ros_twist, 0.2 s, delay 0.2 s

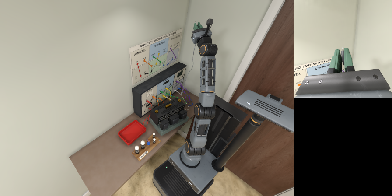R -155 -357 772, -41 -84 36, -84 50 20, 10. Base. Camera 635 192 1039, -44 -58 -68, -80 60 1

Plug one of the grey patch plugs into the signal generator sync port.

twist: {linear: {x: 0.000, y: 0.000, z: 0.000}, angular: {x: 0.00, y: 0.00, z: 0.00}}
gripper: {position: 0.000}
cmd_vel: {linear: {x: -0.251, y: 0.002}, angular: {z: -0.10}}
